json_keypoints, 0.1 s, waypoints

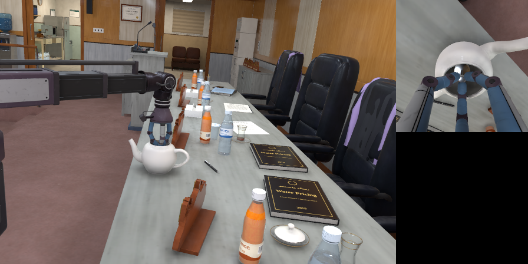R 514 -547 115, 0 0 -100, 98 18 0, 11, tips 0 -13 146, 12 7 146, -11 7 146. Camera -800 -568 547, 96 -9 -27, -7 -99 9
{"arm": {"points": [513.9, -546.5, 234.9, 498.7, -549.4, 114.9, 529.1, -543.9, 114.9], "thumb": [0.0, -13.5, 146.1], "index": [12.1, 6.9, 146.1], "middle": [-11.2, 6.6, 146.3]}}

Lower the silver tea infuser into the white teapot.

{"arm": {"points": [514.4, -547.4, 227.9, 503.8, -548.6, 107.9, 523.5, -545.2, 107.8], "thumb": [0.0, -5.9, 142.6], "index": [2.1, 1.3, 140.8], "middle": [0.1, 0.1, 140.0]}}
